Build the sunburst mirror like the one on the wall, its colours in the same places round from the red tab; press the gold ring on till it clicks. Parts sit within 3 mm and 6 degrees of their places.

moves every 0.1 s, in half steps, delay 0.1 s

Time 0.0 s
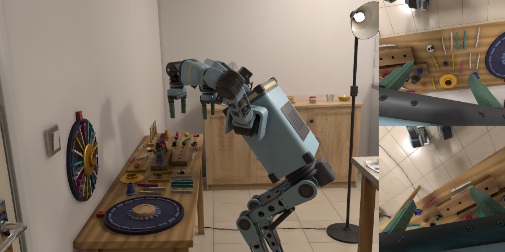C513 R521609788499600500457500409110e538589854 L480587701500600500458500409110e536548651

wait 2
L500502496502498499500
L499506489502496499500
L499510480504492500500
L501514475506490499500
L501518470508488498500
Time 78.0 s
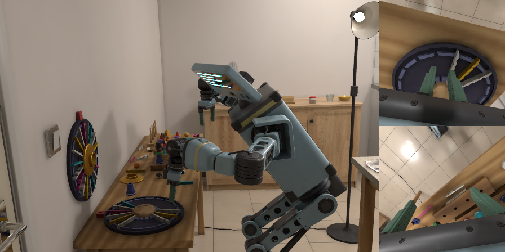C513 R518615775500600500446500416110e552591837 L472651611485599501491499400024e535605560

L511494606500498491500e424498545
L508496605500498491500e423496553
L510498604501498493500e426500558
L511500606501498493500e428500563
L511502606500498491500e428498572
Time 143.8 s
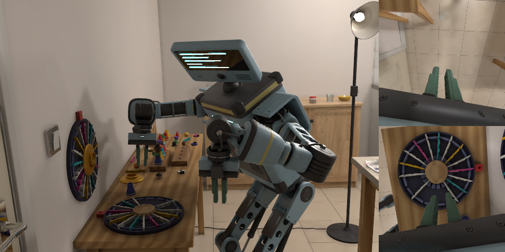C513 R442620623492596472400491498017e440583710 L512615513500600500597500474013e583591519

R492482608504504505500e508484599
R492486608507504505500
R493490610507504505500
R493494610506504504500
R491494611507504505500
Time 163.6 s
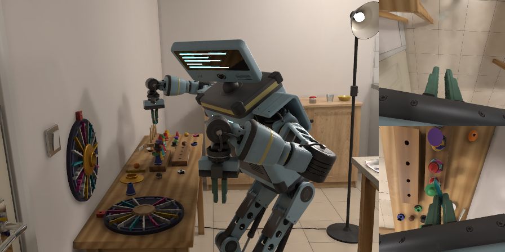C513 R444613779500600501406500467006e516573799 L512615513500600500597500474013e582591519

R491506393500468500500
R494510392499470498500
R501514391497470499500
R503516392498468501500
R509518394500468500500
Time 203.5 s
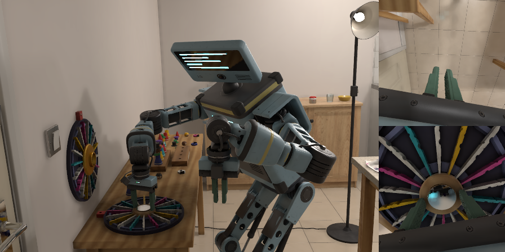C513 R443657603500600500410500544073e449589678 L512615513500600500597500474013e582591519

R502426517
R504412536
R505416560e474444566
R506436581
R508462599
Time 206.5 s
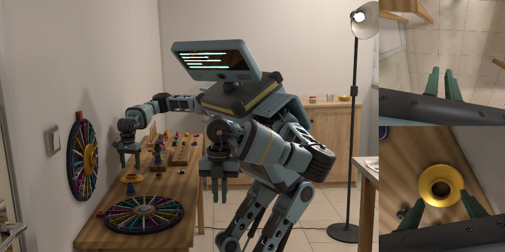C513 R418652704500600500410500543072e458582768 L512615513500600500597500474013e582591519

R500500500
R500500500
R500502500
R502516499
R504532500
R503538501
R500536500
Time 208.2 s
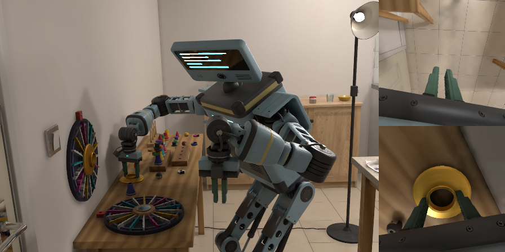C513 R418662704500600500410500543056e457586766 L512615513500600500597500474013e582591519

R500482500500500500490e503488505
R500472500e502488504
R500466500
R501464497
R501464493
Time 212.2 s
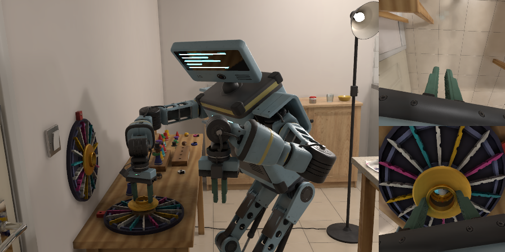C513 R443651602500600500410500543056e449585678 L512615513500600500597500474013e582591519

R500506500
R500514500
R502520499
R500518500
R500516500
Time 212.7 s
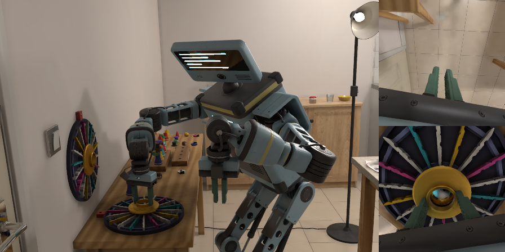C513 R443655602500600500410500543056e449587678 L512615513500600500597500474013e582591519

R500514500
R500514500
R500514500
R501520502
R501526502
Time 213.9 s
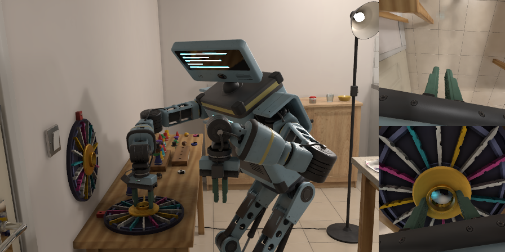C513 R443657602499600499409500542056e449588678 L512615513500600500597500474013e582591519

R501522502
R501512502
R501504502
R501498502
hold
hold
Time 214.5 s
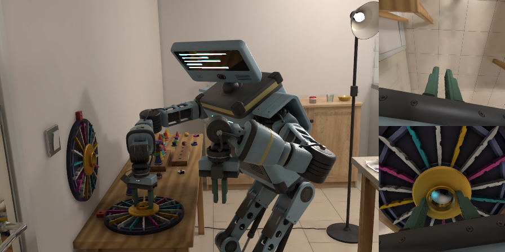C513 R443657602500600499410500543056e449588678 L512615513500600500597500474013e582591519

R500496500502502499518
hold
hold
R503502501500500500500
R500490500
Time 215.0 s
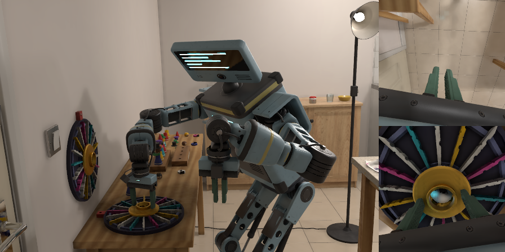C513 R443656602500600500410500543074e449588678 L512615513500600500597500474013e582591519

R500470500
R513448509
R539434526
R563438538
R582454549
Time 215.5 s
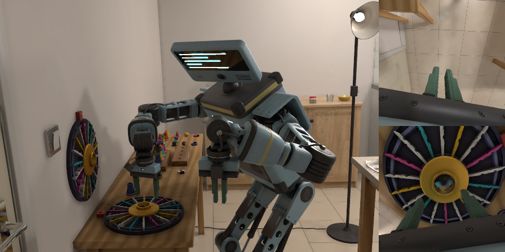C513 R451643607499600500410500543074e446580683 L512615513500600500597500474013e582591519

R591468556
R594476557e490474534
R595480559
R597482558
R597482558
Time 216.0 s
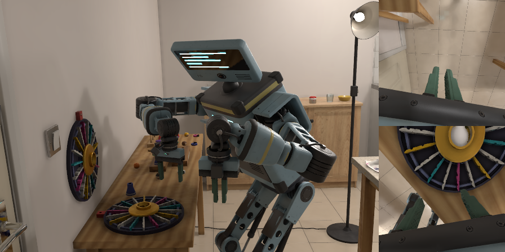C513 R473637621499600499410500543074e444575691 L512615513500600500597500474013e583591519

R595482559
R582484551
R562488537
R539494521e503490492
R516498510e501494497
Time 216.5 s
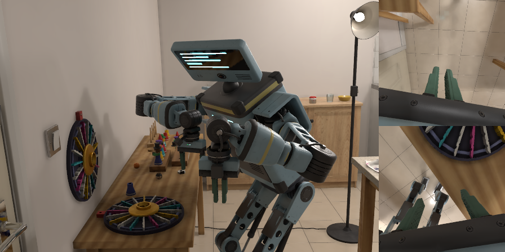C513 R495632634499600499410500543074e444571691 L512615513500600500597500474013e582591519

R504500503e500498500
hold
hold
hold
hold
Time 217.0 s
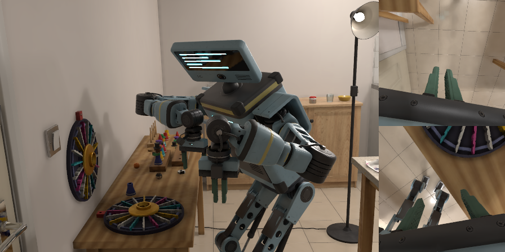C513 R495632634500600500410500543074e444571691 L512615513500600500597500474013e582591519

hold
hold
hold
hold
hold
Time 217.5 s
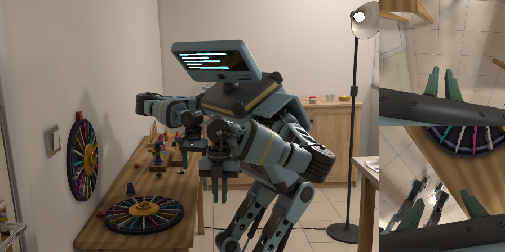C513 R495632634500600500410500543074e444571691 L512615513500600500597500474013e582591519

done
